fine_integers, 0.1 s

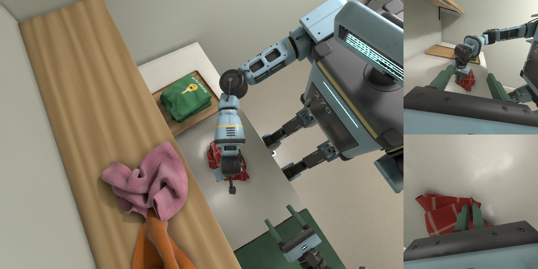R 494 0 14, 0 1 -100, 100 -5 -1, 10. L 437 219 267, 9 -98 -17, -100 -9 0, 77. Base. Camera 670 116 1044, -15 -31 -94, -91 42 0
49408,27,1432,-22677,-21541,-101,1017,43731,21867,26741,14024,-12800,11824,7745,0,0,0

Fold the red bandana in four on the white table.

49401,1,1140,-22679,-21522,-106,637,43771,21875,26751,14024,-12796,11826,7745,-2,6,0
